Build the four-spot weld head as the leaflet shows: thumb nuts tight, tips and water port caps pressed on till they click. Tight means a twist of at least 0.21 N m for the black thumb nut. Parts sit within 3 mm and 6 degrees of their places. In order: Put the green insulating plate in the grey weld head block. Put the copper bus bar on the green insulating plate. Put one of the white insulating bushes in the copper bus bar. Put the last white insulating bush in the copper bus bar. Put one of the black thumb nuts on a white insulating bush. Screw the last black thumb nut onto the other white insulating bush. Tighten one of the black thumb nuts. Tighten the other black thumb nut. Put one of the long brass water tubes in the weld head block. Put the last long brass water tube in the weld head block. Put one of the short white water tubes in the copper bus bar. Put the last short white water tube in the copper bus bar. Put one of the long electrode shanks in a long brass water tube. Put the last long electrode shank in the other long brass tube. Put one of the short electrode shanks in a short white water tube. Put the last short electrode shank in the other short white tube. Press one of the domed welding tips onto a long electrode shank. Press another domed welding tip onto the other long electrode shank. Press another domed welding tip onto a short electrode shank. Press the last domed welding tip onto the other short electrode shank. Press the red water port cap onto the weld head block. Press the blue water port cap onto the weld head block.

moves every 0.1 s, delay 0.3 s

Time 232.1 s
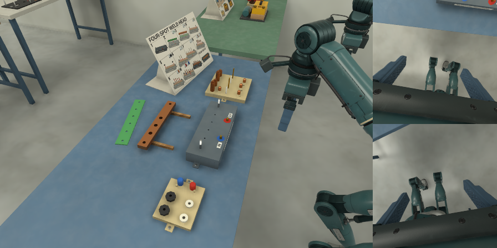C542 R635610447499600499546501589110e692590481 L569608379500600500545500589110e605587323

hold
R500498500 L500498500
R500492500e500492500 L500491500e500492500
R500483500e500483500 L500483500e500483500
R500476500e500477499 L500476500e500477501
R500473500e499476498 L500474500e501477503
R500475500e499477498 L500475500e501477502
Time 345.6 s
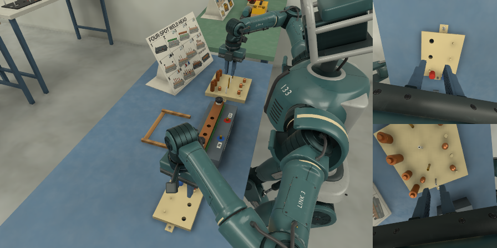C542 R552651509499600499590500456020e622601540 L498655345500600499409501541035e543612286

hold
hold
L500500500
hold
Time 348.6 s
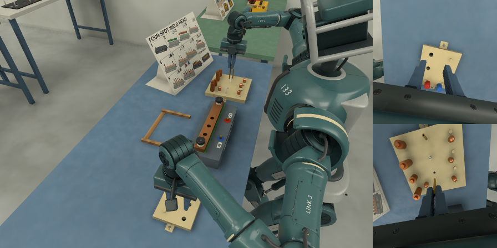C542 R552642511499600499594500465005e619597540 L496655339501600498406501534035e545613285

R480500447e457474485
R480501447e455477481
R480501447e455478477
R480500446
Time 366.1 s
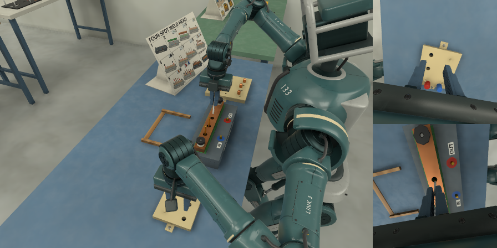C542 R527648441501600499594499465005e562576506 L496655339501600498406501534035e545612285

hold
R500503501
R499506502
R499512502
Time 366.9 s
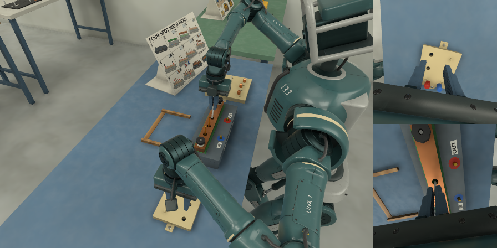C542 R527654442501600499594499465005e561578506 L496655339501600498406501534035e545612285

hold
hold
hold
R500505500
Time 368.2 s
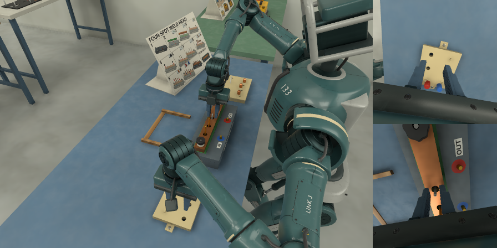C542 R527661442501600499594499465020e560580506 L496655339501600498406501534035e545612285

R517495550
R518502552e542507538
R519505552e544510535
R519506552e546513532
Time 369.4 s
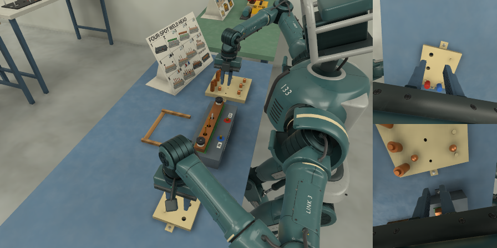C542 R547656497500600498594500465020e612596539 L496655339501600499406501534035e545613285

R515512546
R513517538
R508519523
R502519509
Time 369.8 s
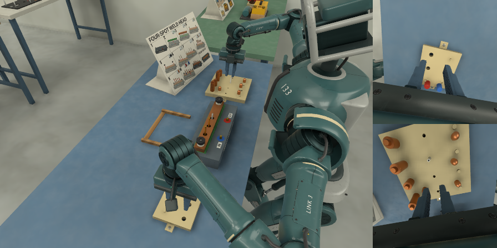C542 R554659518499600498594500465020e628606540 L496655339501600499406501534035e545612285

R500517501
R500514499
R500508500
hold
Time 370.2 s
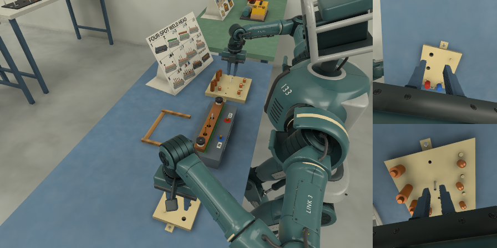C542 R557667526500600499594500465020e631609540 L496655339501600499406501534035e545612285

hold
R500500500
R500500500500500500480
hold
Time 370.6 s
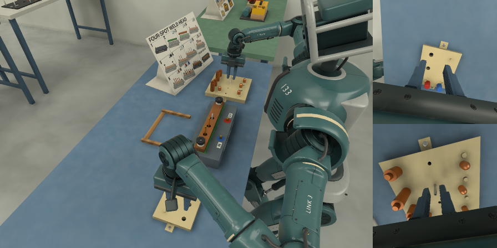C542 R557670526500600499594500465020e631609540 L496655339501600498406501534035e545612285

hold
hold
hold
hold
R500499500
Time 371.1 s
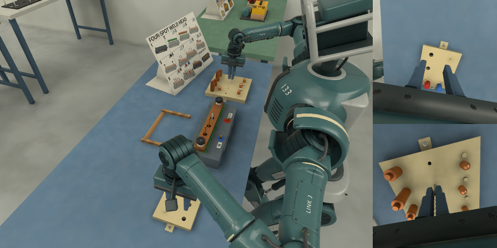C542 R557670526500600499594500465005e631609540 L496655339501600498406501534035e545612285

R500490500
R499480500
R499480499
R498483496
R494480482
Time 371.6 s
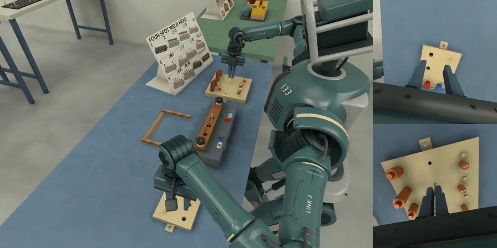C542 R557666526500600499594500465005e631609540 L496655339501600498406501534035e545612285

R488474466
R484475453
R482480448
R481484447e460471496
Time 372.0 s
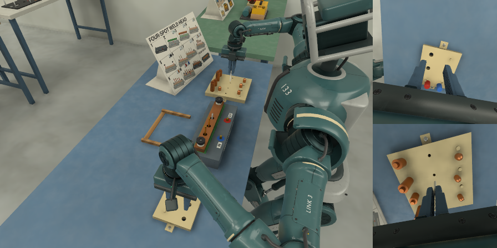C542 R554657519500600499594500465005e627605540 L496655339501600498406501534035e545612285

R481485447e457468491
R481484447
R481484446
R481484446
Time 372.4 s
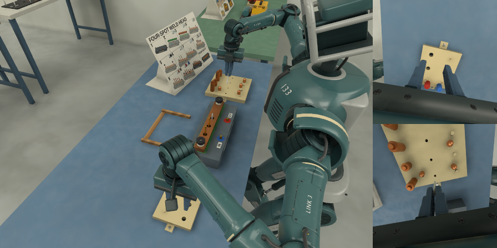C542 R547649498500600500594500465005e610593538 L496655339501600498406501534035e545612285

R481484446e456473475
R481484446e457474470
R481486448e460477467
R483497452
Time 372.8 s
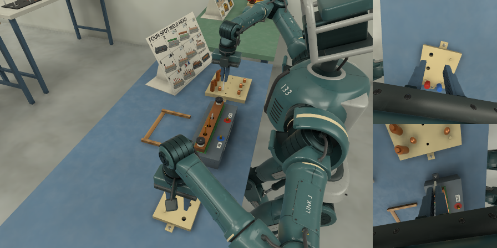C542 R539643475501600500594499465005e591581530 L496655339501600498406501534035e545612285

R486510460
R491522476
R496527491
R500520500
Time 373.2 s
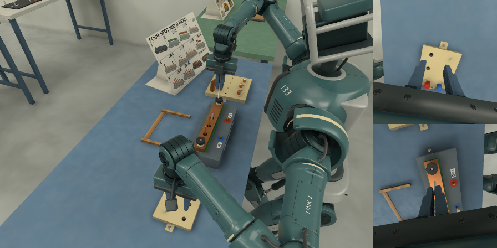C542 R532641455501600500594499465005e574575517 L496655339501600498406501534035e545613285

hold
R500501500
hold
R499501500
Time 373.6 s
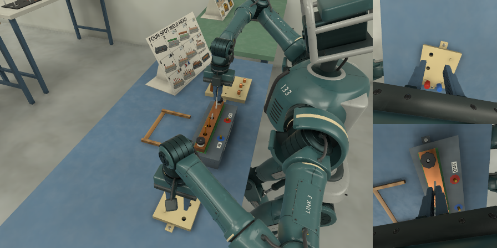C542 R532649453501600499594499465005e571578516 L496655339501600498406501534035e545613285

R499504501
R499509501
R499516500
R500520500e494505498
R500519500
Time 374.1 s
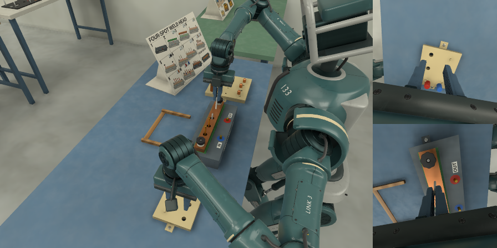C542 R531650453501600499594499465005e570579516 L496655339501600499406501534035e545613285

R500513500
R500507500
hold
hold
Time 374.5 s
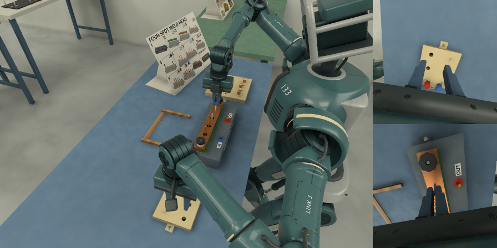C542 R531657453501600499594499465005e568581515 L496655339501600498406501534035e545612285

hold
R500505500
R500510500500500500515
R500509500
hold
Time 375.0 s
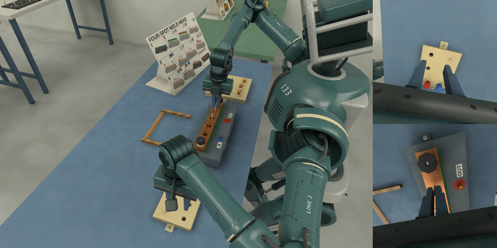C542 R531658453500600499594499465005e568581516 L496655339501600498406501534035e545612285

hold
R500498500500500500516
R500486504
R500474511
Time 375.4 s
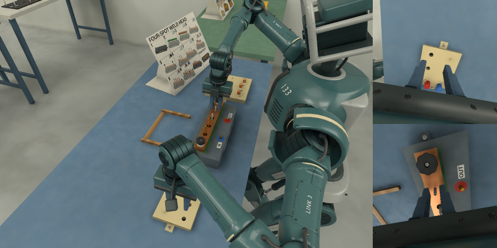C542 R531661453500600499594499465020e567582516 L496655339501600498406501534035e545612285

R500475528
R501484544
R501493555e537507528
R501498557
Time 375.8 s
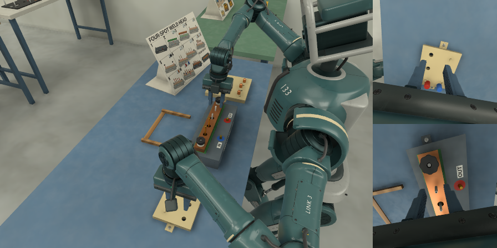C542 R531654456500600499594499465036e573580519 L496655339501600499406501534035e545612285

R501500557
R500501557
R500501557
R501500556e528511512
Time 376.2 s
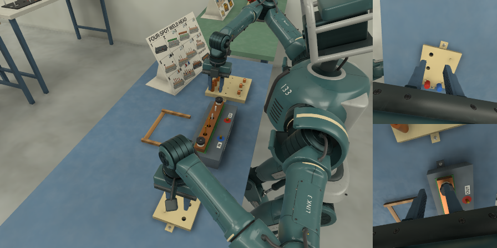C542 R531651479500600498594499465036e588585531 L496655339501600499406501534035e545612285

R501500547
R500500536
R500500520
hold
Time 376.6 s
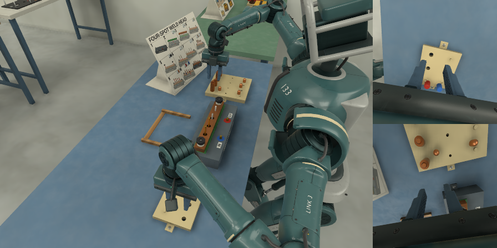C542 R532651502500600498594500465036e600590536 L496655339501600499406501534035e545613285

hold
hold
hold
R500513499
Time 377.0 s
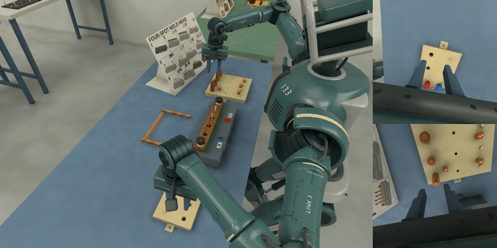C542 R532652509500600499594500465036e602592537 L496655339501600499406501534035e545612285

R501525498
R502531498
R501529499
R500527499e496507501
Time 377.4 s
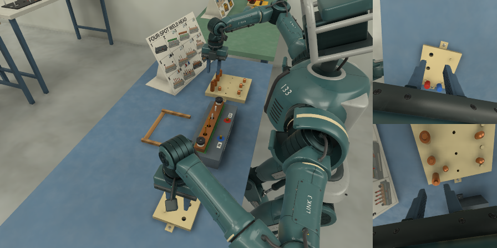C542 R532655509500600499594500465036e601593537 L496655339501600499406501534035e545612285

R500523500e496504500
R500514500
hold
hold
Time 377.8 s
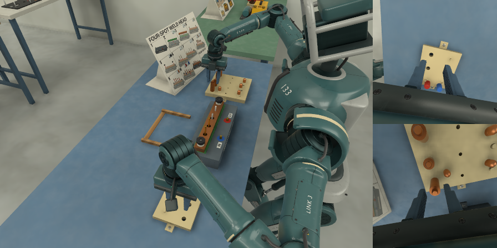C542 R532667508500600499594500465036e600596538 L496655339501600498406501534035e545612285

R500500500
R500500500500500500464
hold
hold
hold
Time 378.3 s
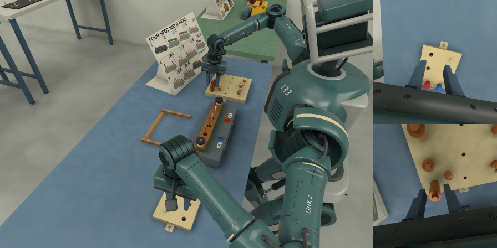C542 R532669508500600499594500465035e599597538 L496655339501600498406501534035e545612285

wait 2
R500499500
R500491500
R500483500
R500481499
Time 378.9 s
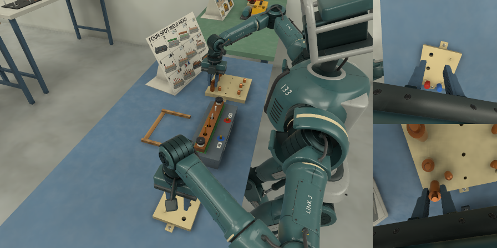C542 R532669508500600499594500465022e599597538 L496655339501600498406501534035e545613285

R499482495
R497479481
R494474465
R492476453e474479486
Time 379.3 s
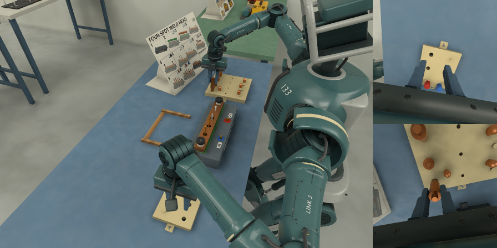C542 R532663508500600499594500465022e600595538 L496655339501600498406501534035e545613285

R491481448e470478483
R491484447e468480480
R492485447e468482478
R492484447e468483475
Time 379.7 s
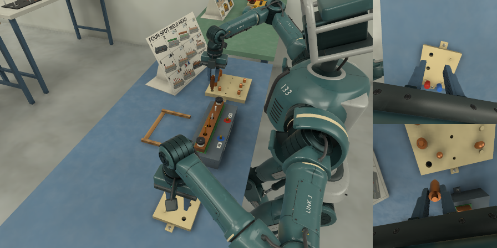C542 R530654493500600499594500465022e591587532 L496655339501600498406501534035e545613285

R491484446e468483472
R491484446e469483469
R491485447e470484466
R492485447
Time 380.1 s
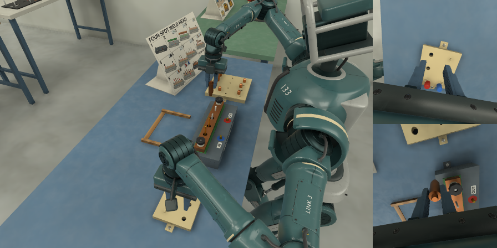C542 R526647468500600499594499465022e577580522 L496655339501600498406501534035e545613285

R492484447
R492484447
R491484447
R491485447
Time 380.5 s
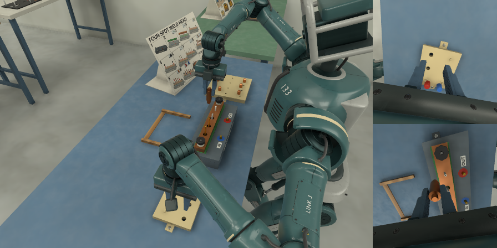C542 R523641449501600499594499465022e565574507 L496655339501600498406501534035e545612285

R492488449e484492456
R495500462
R496512477
R498513491
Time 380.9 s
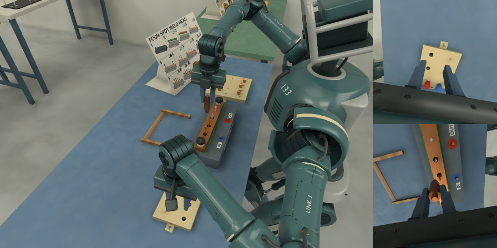C542 R519635426501600499594499465022e556571489 L496655339501600498406501534035e545612285

hold
hold
hold
R501504500
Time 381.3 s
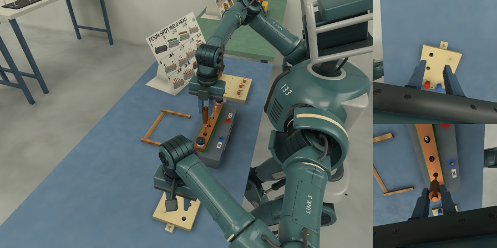C542 R518638418501600499594499465022e553572484 L496655339501600498406501534035e545612285

R503509499
R503513499
R502514500
R500520500
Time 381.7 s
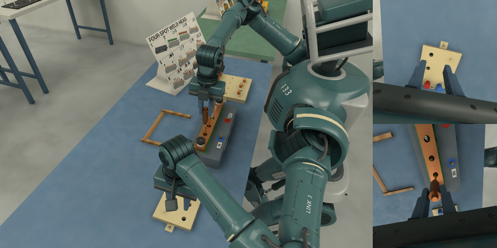C542 R518639418501600499594499465022e553572484 L496655339501600498406501534035e545612285

R500524500
R500524500
R500520500
R500516500
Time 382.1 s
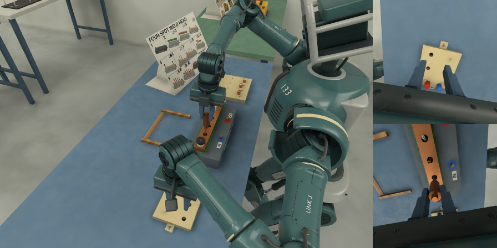C542 R519647417501600499594499465022e551576484 L496655339501600498406501534035e545612285

R500514500
R500508500
hold
hold
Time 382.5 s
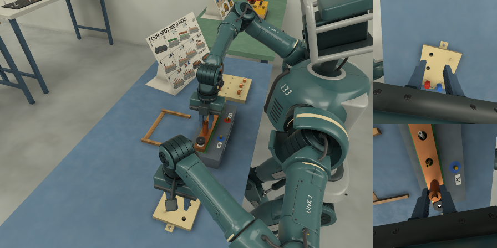C542 R519655417501600499594499465022e549579483 L496655339501600498406501534035e545612285

R501501500500500500515
R501501500500500500512
hold
hold
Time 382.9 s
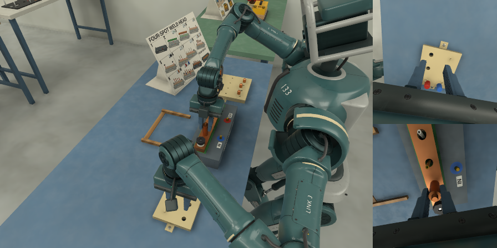C542 R519656417501600499594499465022e549579483 L496655339501600498406501534035e545612285

R499492500
R499479500
R501470509e512484509
R505470524500500500505
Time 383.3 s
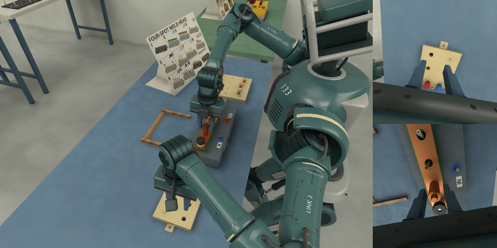C542 R519656418501600499594499465034e549579483 L496655339501600498406501534035e545612285

R508478539
R509491548
R510501553500500500497
R511505553
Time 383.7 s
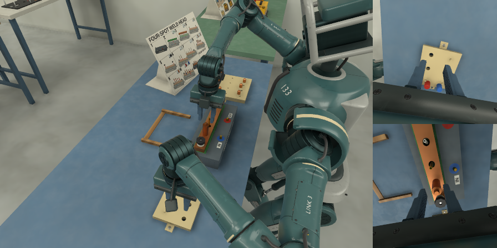C542 R520644426500600499594499465039e555573492 L496655339501600499406501534035e545613285

R511505554e529505540
R510504554
R510504553
R511504553
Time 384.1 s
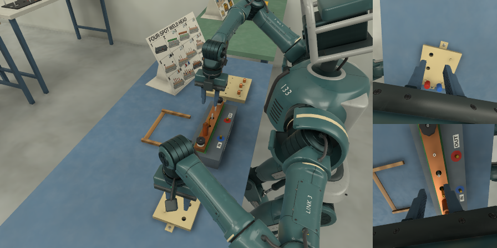C542 R524645445500600498594500465036e566575510 L496655339501600499406501534035e545613285

R511504553
R510504553e536512527
R510504553e536512523
R510504553e536514521
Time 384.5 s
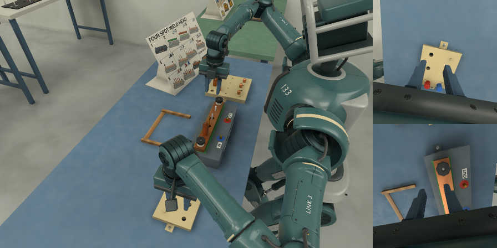C542 R528647468500600498594500465036e581580525 L496655339501600499406501534035e545613285

R511504554
R510504554
R511504553
R511505553
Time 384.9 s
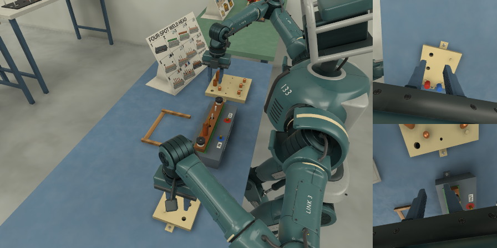C542 R533648490500600498594500465036e597586534 L496655339501600499406501534035e545612285

R510504553
R510504552e523510504
R509504547e519509503
R507503538e513508502
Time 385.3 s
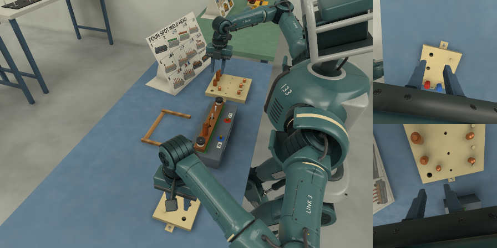C542 R537650512499600498594500465036e610595539 L496655339501600499406501534035e545612285

R505502525
R502500511
hold
R500500500
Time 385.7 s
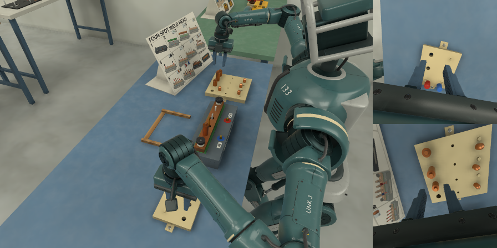C542 R541652530499600499594500465036e616598540 L496655339501600499406501534035e545613285

hold
R500507500
R499518500
R499528501
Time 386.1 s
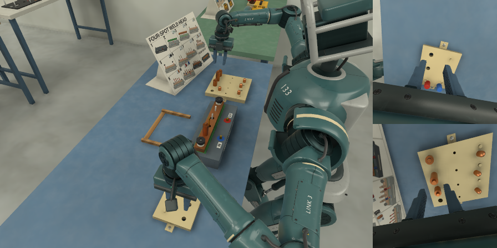C542 R541652532499600499594500465036e616598540 L496655339501600499406501534035e545613285

R499530501
R500528501
R500525500
R500519500
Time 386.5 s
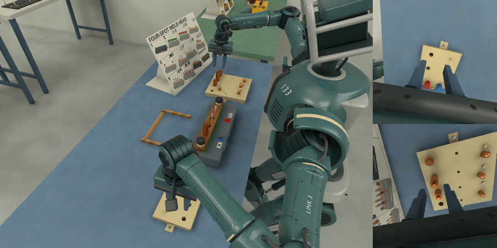C542 R541660532500600499594500465036e616600540 L496655339501600498406501534035e545613285

hold
R500502500
hold
hold
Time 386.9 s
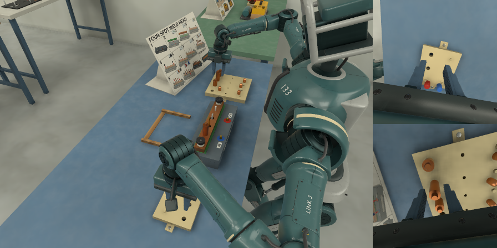C542 R541669532499600499594500465036e615602541 L496655339501600498406501534035e545613285

R500500500500500500464
hold
hold
hold
hold
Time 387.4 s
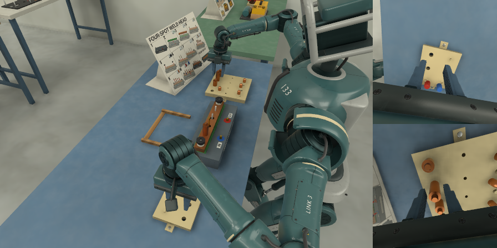C542 R541669532499600499594500465025e615602541 L496655339501600498406501534035e545613285

hold
R500492500
R500478500
R499463496
R498453489
